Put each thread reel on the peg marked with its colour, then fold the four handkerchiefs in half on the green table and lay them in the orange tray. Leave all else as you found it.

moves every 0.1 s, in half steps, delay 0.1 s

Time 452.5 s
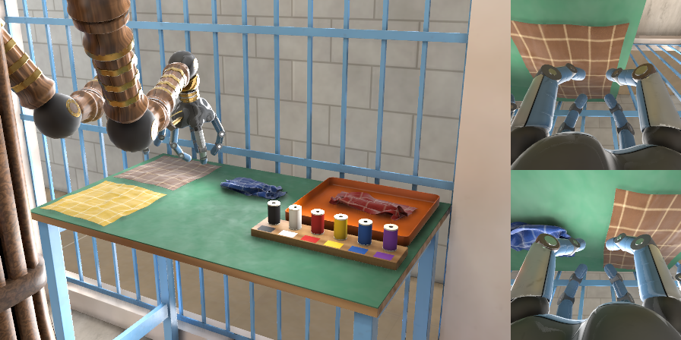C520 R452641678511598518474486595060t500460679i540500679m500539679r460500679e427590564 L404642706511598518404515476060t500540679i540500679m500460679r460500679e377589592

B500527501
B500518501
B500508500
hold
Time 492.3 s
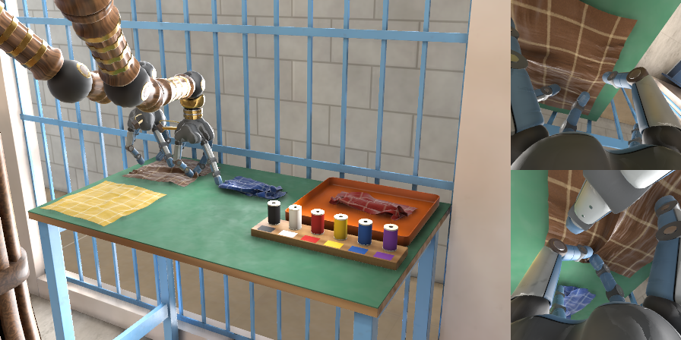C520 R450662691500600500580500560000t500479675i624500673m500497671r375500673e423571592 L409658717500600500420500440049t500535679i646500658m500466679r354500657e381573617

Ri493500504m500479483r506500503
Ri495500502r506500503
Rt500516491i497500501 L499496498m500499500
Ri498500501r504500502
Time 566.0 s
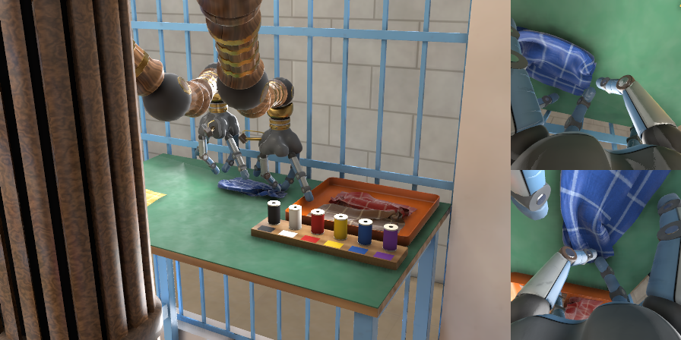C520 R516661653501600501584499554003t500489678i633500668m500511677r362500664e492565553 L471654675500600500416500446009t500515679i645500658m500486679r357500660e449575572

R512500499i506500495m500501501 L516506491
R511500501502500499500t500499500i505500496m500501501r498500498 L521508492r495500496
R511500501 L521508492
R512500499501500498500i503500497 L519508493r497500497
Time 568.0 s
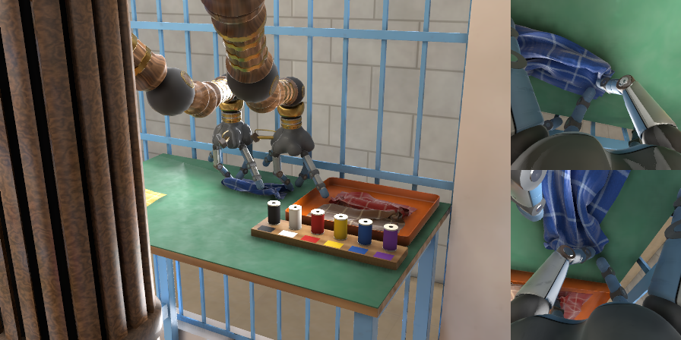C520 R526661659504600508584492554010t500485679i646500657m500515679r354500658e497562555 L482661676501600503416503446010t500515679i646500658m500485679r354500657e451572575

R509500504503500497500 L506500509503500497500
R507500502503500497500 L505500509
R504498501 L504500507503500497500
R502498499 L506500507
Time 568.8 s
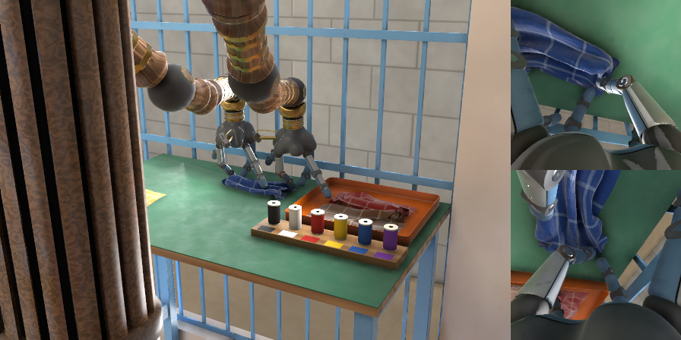C520 R528661660506599510584489554010t500486679i646500657m500515679r354500658e498562555 L484661681504600506416506446009t500515679i646500658m500485679r354500657e451571578

L506500509503500497500
L506500509503500497500
L506500507
L506500507504500499500
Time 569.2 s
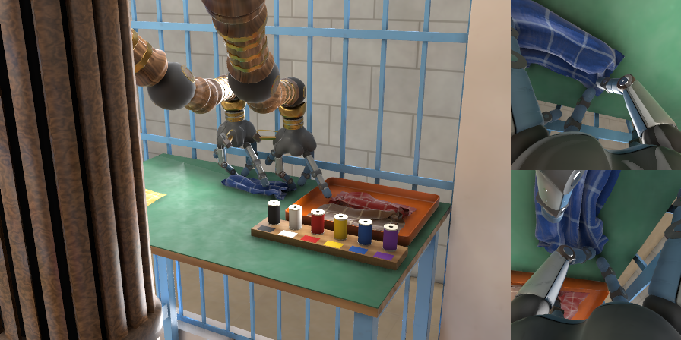C520 R528661660506599510584489554010t500486679i646500657m500515679r354500658e498562555 L486661683505600508416508446010t500515679i646500658m500485679r354500657e451570579

Rt500499500 L506500509
L504500507503500497500
L504500505
L502500501
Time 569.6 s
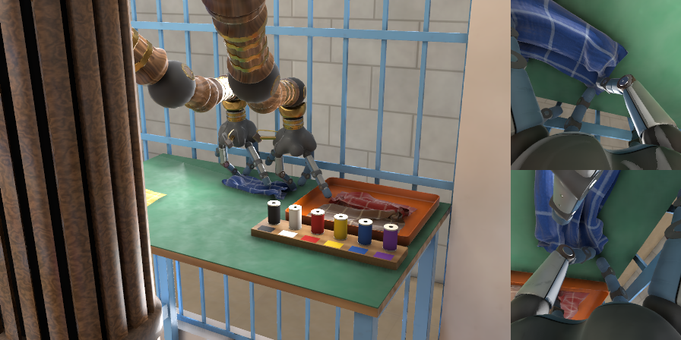C520 R528661660506599510584489554010t500485678i646500657m500515679r354500658e498562555 L487661685506599510416510447010t500515678i646500658m500485679r354500657e451569580

hold
Rt500500501
Lt500500501
hold
R499498496 L499498498
R499492496 L499494498
R499486496t500499500 L499486496t500502500m500499500
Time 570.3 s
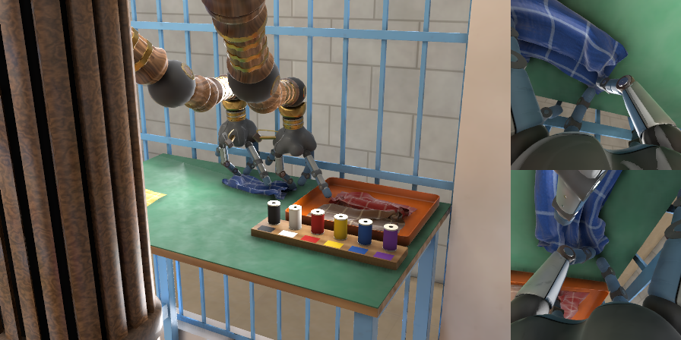C520 R528660660506599510584489554010t500485679i646500657m500515679r354500658e497562555 L487660685506599510416511447009t500515679i646500658m500485679r354500657e451569580

R499478496 L498478494
R498474494 L498474494t500501500
R498474494 L498474494
R498478494t500497500m500503500 L498478494t500502500m500497500e509490504
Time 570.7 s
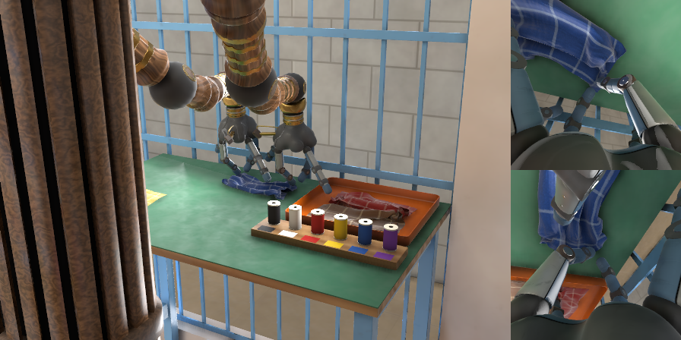C520 R528656660506599511584489554011t500484679i646500657m500515679r354500658e495565553 L487656685506599510416511447012t500516679i646500658m500485679r354500657e452570578

R495482491498500501500 L496482493e509490502
R492486488t500496500m500505500 L492486488499498502500t500504500m500495501
R491488482497498503500 L489490484497498503500
R488492478t500496500m500505500 L488492480497500503500t500504500m500496500
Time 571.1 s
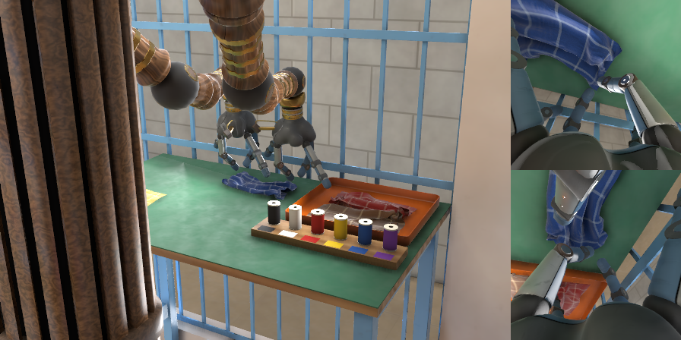C520 R527653658506599510584490554018t500481679i646500657m500519679r354500658e494567552 L486653683505599510417510446019t500519679i646500658m500481679r354500657e453570576

R488492480496500501500 L488492480497498503500t500503500m500497500
R488494478494500502500t500496500m500505500 L489494482494498502500t500504500m500496500
R488492480495498504500t500497500 L487492483494498502500t500503500
R488492480t500495500m500505500 L487492483497498503500t500504500m500495500
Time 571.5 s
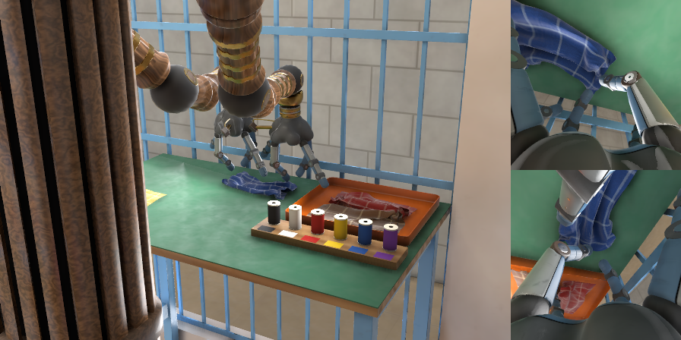C520 R524652654504600506583493555027t500477679i646500657m500523679r354500658e492569549 L483652680504600506417507445027t500524679i646500658m500477679r354500657e453571574

R487492481497498503500 L488492480497500503500t500504500
R488492478495498504500t500496500m500504500 L489492482497500503500t500504500m500496500
R490492480t500497500m500503500 L489494482495498504500t500503500m500496500
R488494480496500501500t500496500m500505500 L489492482t500504500m500495500
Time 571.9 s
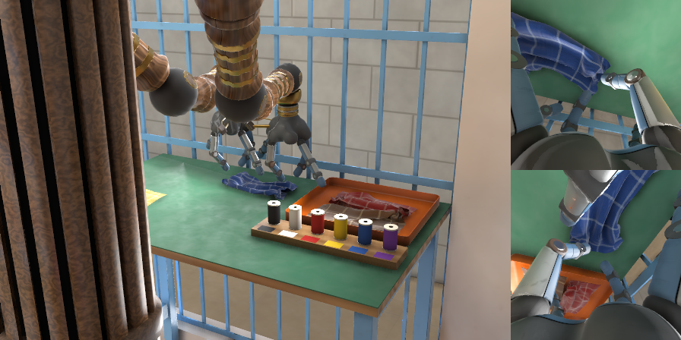C520 R522650650502600504582497556037t500472679i646500657m500528679r354500658e490572547 L480650676502600504417503444036t500528679i646500658m500472679r354500657e452573572

R487494481494500502500 L488492480496500501500
R489494482t500498500 L489494482496500501500
R491494484497498503500 L492494488497498503500t500501500
R495496489 L495496491
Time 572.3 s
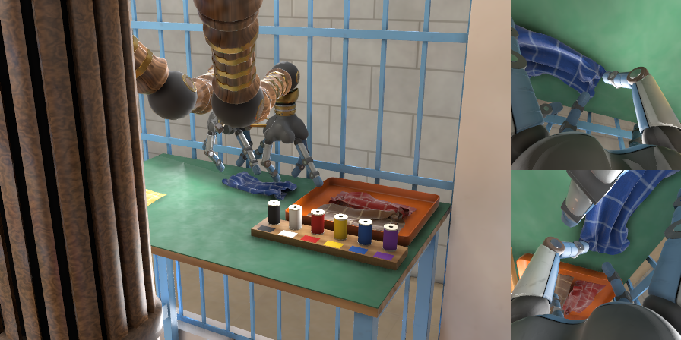C520 R519649647501600501582499557044t500468679i646500657m500532679r354500658e489573545 L478649672501600501418501443044t500532679i646500658m500468679r354500657e452574570

hold
hold
hold
hold
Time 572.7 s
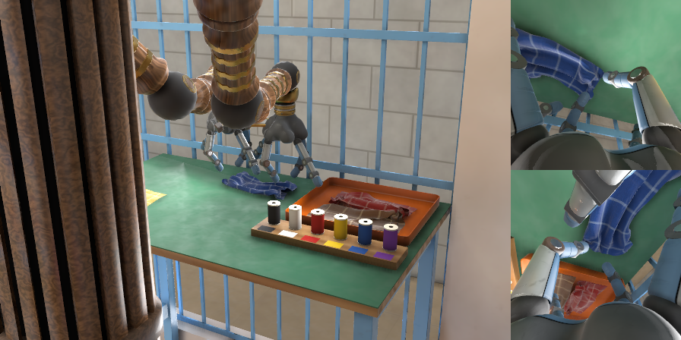C520 R519649646500600500582500557045t500468679i646500657m500532679r354500658e489573545 L478649672500600500418500443044t500532679i646500658m500468679r354500657e452574570

R499500498500502500500t500502499m500498499 L499500496500502500500t500498499m500503499r501500501
R498504499t500506497i497500503m500493497r502500502 L501504496t500494498i496500504m500509497r505500504
R496510499500504500500t500501500i500500501m500499500r500501500 L501510496500504500500t500498499i501500500m500502499r500500501
R496514499500506500500t500505498i496500503m500493497r502500502 L500514494500506500500t500494497i496500503m500509496r503500503
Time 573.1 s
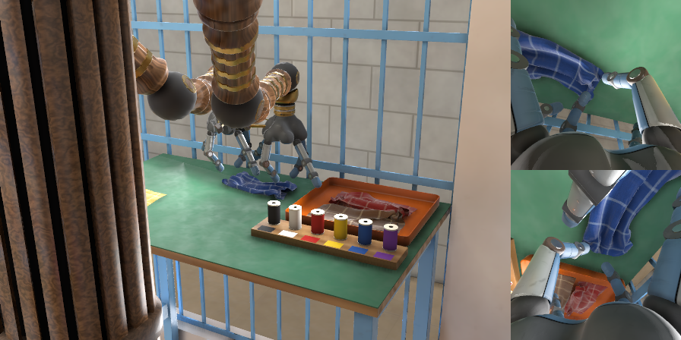C520 R518650646500600500583501556037t500472677i645500658m500528677r355500658e489573546 L478650672500600500417500444035t500528678i645500659m500473677r357500660e452574570

R496514501502506499500t500499502i501500499m500502502r499500499 L500514494500506500500t500501502i501500499m500499502r497500498
R496512501502506499500t500502501m500499502 L500512494500506500500t500499500m500502499r499500500
R496512499500506500500m500500502 L498512494500506500500t500492497i502500499m500512495r502500502
R496512501t500502499i503500497m500498499r499500499 L498514494500504500500t500498501i504500496m500500502r499500499
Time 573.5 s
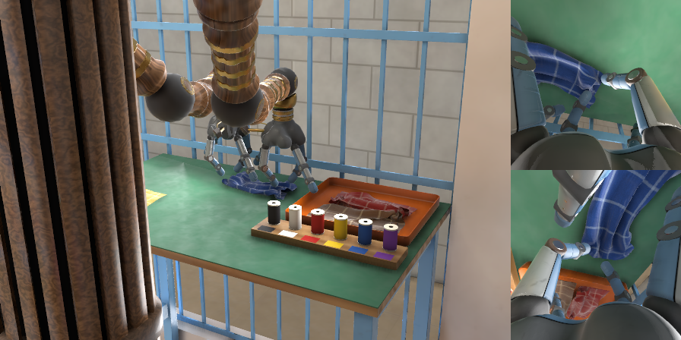C520 R517654647500600500586500551036t500473679i644500660m500528679r355500659e489572546 L478654671500600500414500449028t500525677i643500660m500478676r356500659e451575570

R496512499500504500500t500508496i499500500m500488494r501500501 L500514494500504500500t500495498i501500499m500506497r501500501
R498510499t500502499i502500498m500497499r499500499 L500512494t500504503i503500497m500493504r498500498
R498510499t500505498i501500499m500491497r501500501 L499510496
R499510498t500509496i499500501m500486493r504500504 L499510498
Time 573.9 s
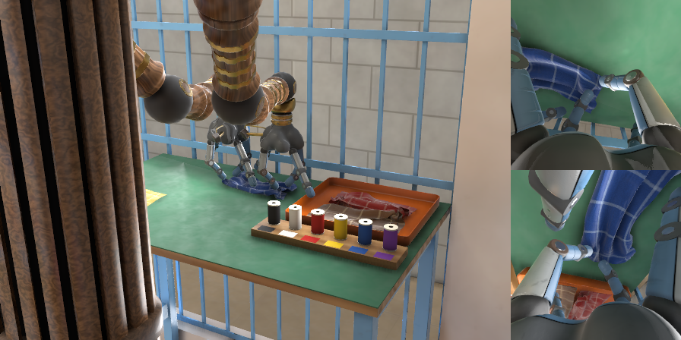C520 R517657647500600500587500550024t500478676i641500662m500521676r356500660e489571547 L478657670499600500413499450029t500525678i645500658m500476678r355500658e450576570

R501508498t500511494i495500504m500484491r508500507 L499508498m500498501
R501508498t500493504i505500496m500510505r496500496 L499508498e504494507
R499508498i506500495 L499510498e504494507
R499510496r493500494 L501508498e500494508
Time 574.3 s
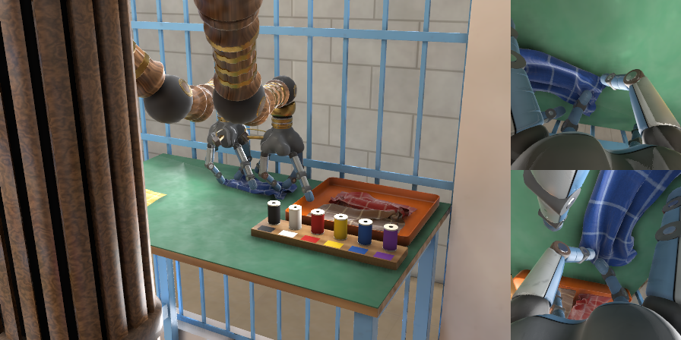C520 R517660648500600500587500550023t500478677i642500661m500520676r357500660e490571548 L478660670500600500413500450032t500526679i646500658m500475679r354500658e450576570

R499506496i504500496 L499506496e498494509
R499504496 L499504496
L499502498
Ri504500496
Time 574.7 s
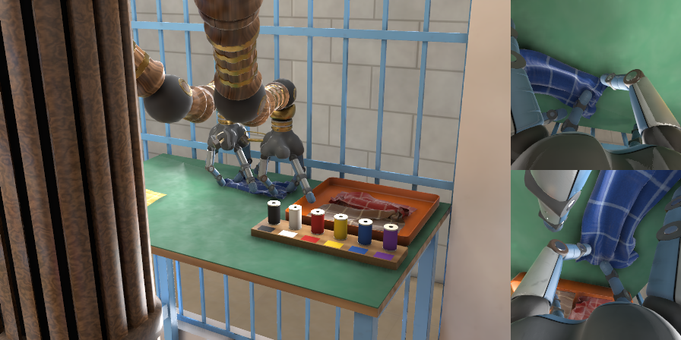C520 R517661648500600500587500550032t500474679i642500661m500526678r354500657e490571548 L478661670500600500413500450031t500526679i646500658m500475679r354500658e449576570

Ri503500497
hold
Rt500502500i504500496m500498500 Lt500498500m500501501
Rt500505498i503500497m500493497r501500501 Lt500495497i498500502m500506497r502500502
Rt500511495i500500499m500485493r505500504 Lt500490495i494500505m500513493r507500506
Rt500513493i496500503m500481490r509500508 Lt500489495i492500506m500516492
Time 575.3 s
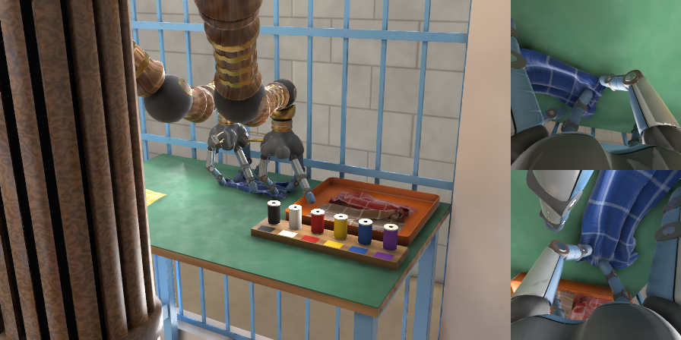C520 R517661648500600500587500550019t500480677i640500663m500519676r356500659e490571548 L478661670500600500413500450020t500521676i644500659m500481676r356500660e449576570

Rt500511494i495500504m500485491 Lt500490496i492500506m500513493r508500506
Rt500509495i496500503m500488493r508500506 Lt500488493i492500506m500517490r508500506
Rt500508496i497500502m500489494r508500506 Lt500488492i492500505m500516489r508500506
Rt500511493m500485490r508500506 Lt500490494i492500505m500514491r508500505
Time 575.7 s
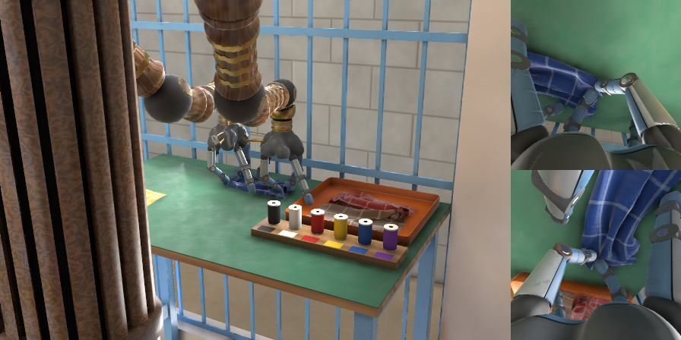C520 R517661648500600500587500550000t500489673i631500670m500507670r366500667e490571548 L478661670500600500413500450000t500511672i633500667m500493670r366500667e449576570

Rt500513493i499500500m500483489r508500505 Lt500489493i492500505m500515490r508500505
Rt500514492i501500499m500483489r504500502 Lt500488493i493500504m500516490r508500505
Rt500515492m500482489r501500501 Lt500486492i492500504m500517489r508500505
Rt500516490m500481487r504500502 Lt500485491i493500504m500518488r507500504
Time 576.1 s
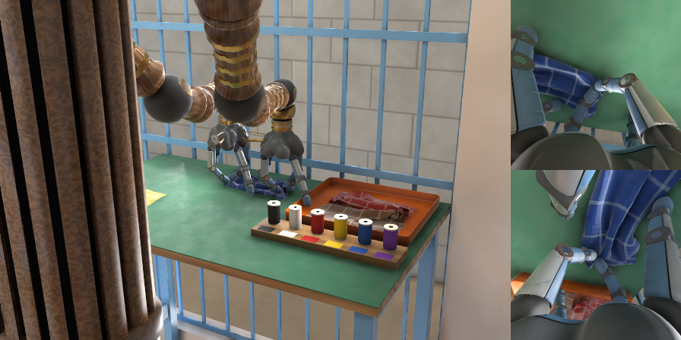C520 R517661648500600500587500550000t500489675i625500674m500507672r372500671e490571548 L478661670500600500413500450000t500511674i623500673m499494670r377500674e449576570

Rt500516490i504500497m500480487 L499498496t500484491i495500503m500518488
Rt500515490m500481487r503500501 Lt500485491i495500503m501517489
Rt500512493m500484490r504500502 Lt500487492i495500503m501516490r502500501
Rt500507496i504500497m500491495r506500503 Lt500488492m501515490
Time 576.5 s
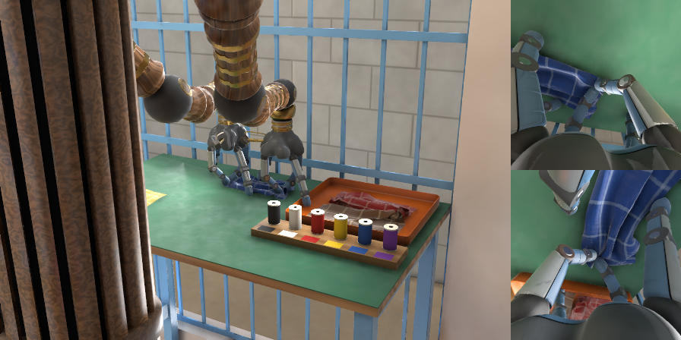C520 R517661648500600500587500550000t500489675i623500675m500508673r376500673e490571548 L478661670500600500413500450000t500511675i617500676m499494672r380500676e449576570

Rt500502499m500498500r507500504 Lt500489493i498500501m501513492
Rr506500503 Lt500490494m501511493r501500500
Rt500503499i507500496r505500502 Lt500491495m501510494
Rt500505498m500495498r504500502 Lm501509495r501500500
Rm500494497r504500502 Lt500492495m501508495r502500501
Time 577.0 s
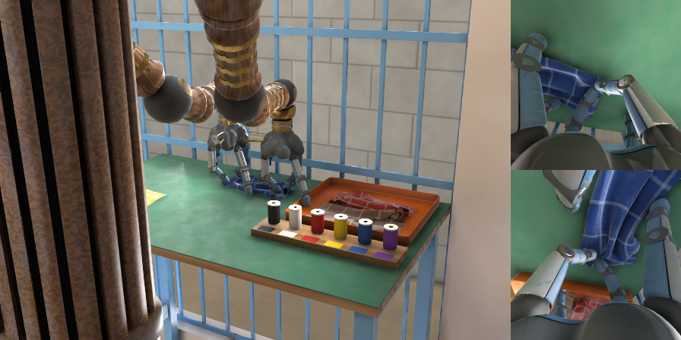C520 R517661647500600500587500550000t500489676i626500673m500508674r379500675e490571548 L478661670500600500413500450000t500511676i615500677m499494672r382500676e449576570

Rt500506497r505500502 Lt500493496m501507496
Rt500510494i503500498m500488492r504500501 Lt500489493i502500499m501513492r500500499
Rt500518489m500478484r503500501 Lt500482488m501521484r499500499
Rt500519487m500475481r503500502 L499496498i501500500m501522484r500500499
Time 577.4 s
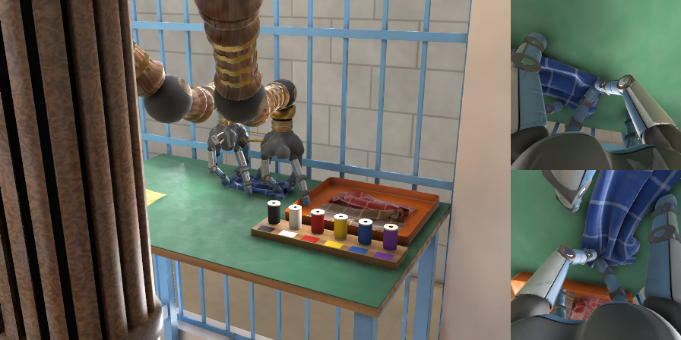C520 R517661647500600500587500550000t500489676i629500671m500508674r380500675e490571548 L478661670500600500413500450000t500511676i616500677m499494673r383500676e449576570

R499496498i501500499r503500502 Lr501500500
R499494496r504500502 L499494498i499500500r501500501
R499490496 L499490496t500482487m501522483
R499486496i502500499 L499486496i499500500
